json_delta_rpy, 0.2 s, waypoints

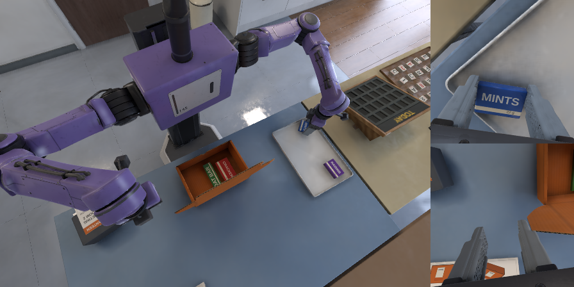R 394 -300 288, -1 -3 -100, 0 100 -3, 40. L 403 431 25, 0 0 -100, 57 -82 0, 59. Base. Camera 512 -187 835, -30 23 -93, 53 85 4

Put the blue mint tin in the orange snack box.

{"right": {"position": {"x": -0.1, "y": -0.2, "z": 0.0}}, "left": {"position": {"x": 0.1, "y": 0.1, "z": 34.9}, "grip": 0.53}, "base": {"forward": 0.1, "left": 0.0, "turn_left": 0.0}}
